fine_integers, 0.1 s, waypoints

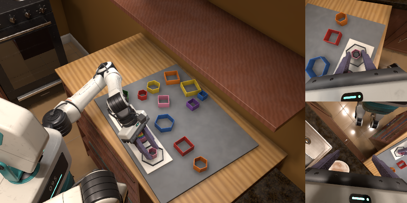R 418 -139 1173, 0 0 -100, 0 100 0, 128. L 423 244 947, 50 -15 -85, -28 -96 0, 43. Base. Camera 553 -322 1911, -14 64 -75, 98 21 0
41760,-13887,117334,7,31411,11,12800,42332,24440,94661,29232,-4241,8198,4276,0,0,0

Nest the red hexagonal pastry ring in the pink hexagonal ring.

41769,-13911,117336,10,31412,6,12800,42332,24440,96661,29276,-4104,8210,4276,70,-4,-3
